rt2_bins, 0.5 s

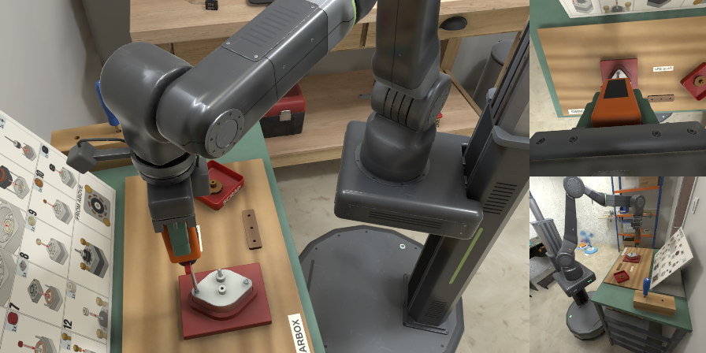R 366 452 1074, 1 2 -100, 42 -91 -1, 42. Base. Camera 178 780 1564, 15 -67 -73, -98 -22 0

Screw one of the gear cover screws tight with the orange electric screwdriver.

0 128 128 128 128 128 128 181 128 128 128
